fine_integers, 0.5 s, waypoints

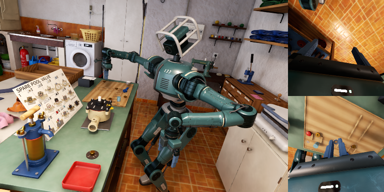R 372 -438 989, 0 -1 -100, 8 -100 1, 16. L 281 403 854, 0 0 -100, 0 100 0, 110. Base. Camera 737 931 1437, -44 -81 -38, -90 43 12
37179,-43776,98891,31320,1186,18,1621,28062,40263,85351,8,-31413,2,11000,0,0,0

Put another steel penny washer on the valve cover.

42545,-23750,98860,30752,6310,-13,1346,28046,40256,85353,3,-31416,9,11000,-1,-2,-1
